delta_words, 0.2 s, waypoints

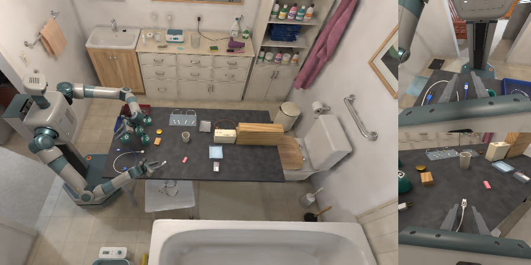R -251 1541 806, 50 64 58, 76 0 -66, 38. L -581 1414 976, -71 65 -25, -33 0 94, 39. Base. Camera 1592, 3 81 59, 100 -4 0

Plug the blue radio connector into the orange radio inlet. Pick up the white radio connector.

R right 0 L right 2 down 31 near 18 cw 8 tipright 1 B500500500
